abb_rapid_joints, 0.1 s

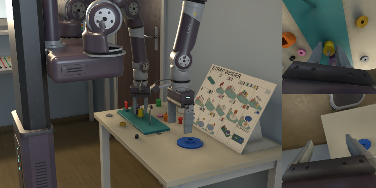R joints 17 40 32 120 -1 -11 -16, 295 -258 171, 0 0 -100, 0 100 0, 94. L joints 16 61 47 63 2 9 42, 401 286 36, -1 -1 -100, -87 50 0, 40. Torso joints 838. Base. Camera -325 -1292 629, 40 87 -28, 91 -42 0
T_ROB_R: MoveAbsJ [16.5,39.8,32.1,119.6,-0.6,-11.5,-15.9], vmax, fine, tool0;
T_ROB_R: g_MoveTo 94.0;
T_ROB_L: MoveAbsJ [16.1,61.4,46.6,63.3,1.7,9.2,42.5], vmax, fine, tool0;
T_ROB_L: g_MoveTo 39.6;
Set_torso [837.8];
Set_base [0.0,0.0,0.0];

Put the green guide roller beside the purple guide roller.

T_ROB_L: MoveAbsJ [16.0,60.7,46.7,63.8,1.6,9.2,42.7], vmax, fine, tool0;
T_ROB_L: g_MoveTo 44.7;
Set_base [0.1,0.0,0.0];
